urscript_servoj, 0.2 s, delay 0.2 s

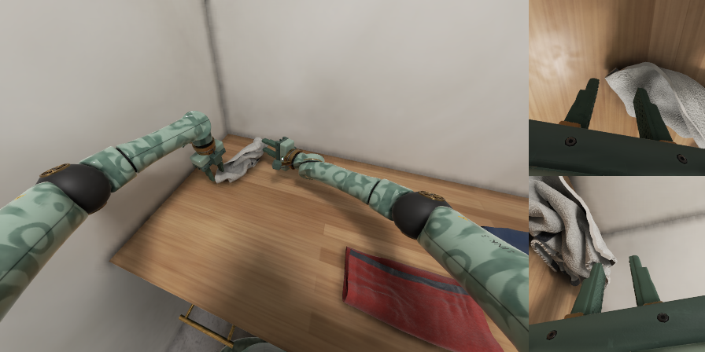R joints 71 17 -81 55 34 12 -64, 729 -6 916, 71 70 -11, 8 7 99, 30. L joints 82 22 -75 58 103 -99 122, 637 180 857, 8 -7 -99, 84 -53 10, 42. Torso joints 287. Base. Head 0 46. Camera 168 0 1324, 70 0 -72, 0 -100 0
servoj([1.2409, 0.2951, -1.4156, 0.9668, 0.5985, 0.2048, -1.1138]) # right
rq_move(186) # right
servoj([1.4293, 0.3840, -1.3122, 1.0130, 1.7977, -1.7267, 2.1301]) # left
rq_move(157) # left
set_torso([0.287])
set_base([0.000, 0.000, 0.0000])
set_head([-0.0002, 0.7986])

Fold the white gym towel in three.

servoj([1.2919, 0.2112, -1.4958, 0.8161, 0.5824, 0.2788, -1.0601]) # right
servoj([1.3963, 0.3705, -1.3126, 0.9829, 1.7587, -1.6794, 2.0944]) # left
set_base([0.000, 0.000, 0.0003])
